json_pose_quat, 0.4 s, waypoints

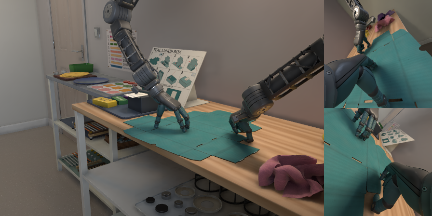R 103 -129 861, 33 1 -94, 38 92 14, 29, tips 15 16 107, 16 77 108, 6 43 74, -10 40 66. L -34 98 873, 6 -1 -100, -40 92 -3, 96, tips 14 15 122, 21 -106 124, 3 -103 124, -13 -107 122. Base. Camera -777 -700 1250, 64 72 -27, 75 -66 0
{"right": {"position": [0.103, -0.129, 0.861], "rotation": [0.162, 0.201, 0.965, 0.038], "gripper": 0.029, "thumb": [0.015, 0.016, 0.107], "index": [0.016, 0.077, 0.108], "middle": [0.006, 0.043, 0.074], "ring": [-0.010, 0.040, 0.066]}, "left": {"position": [-0.034, 0.098, 0.873], "rotation": [0.030, -0.203, 0.979, -0.012], "gripper": 0.096, "thumb": [0.014, 0.015, 0.122], "index": [0.021, -0.106, 0.124], "middle": [0.003, -0.103, 0.124], "ring": [-0.013, -0.107, 0.122]}, "base": [0.000, 0.000, 0.000]}

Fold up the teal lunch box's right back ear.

{"right": {"position": [0.102, -0.121, 0.861], "rotation": [0.165, 0.196, 0.966, 0.042], "gripper": 0.032, "thumb": [0.017, 0.012, 0.106], "index": [0.016, 0.077, 0.107]}, "left": {"position": [-0.033, 0.102, 0.856], "rotation": [0.027, -0.201, 0.979, 0.011], "thumb": [0.018, 0.008, 0.125], "middle": [0.008, -0.112, 0.127]}}
